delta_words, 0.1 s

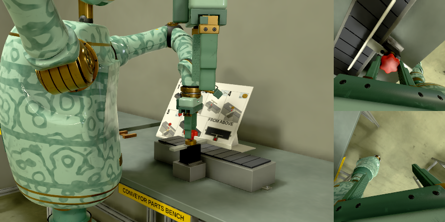R 53 52 568, 0 100 0, 2 0 -100, 110. L 81 294 1223, 1 100 0, -36 0 -93, 41. Base. Camera 442, 0 18 98, 100 -2 0

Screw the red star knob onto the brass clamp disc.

R right 0 L down 1 near 1 ccw 7 open 14 B500500500
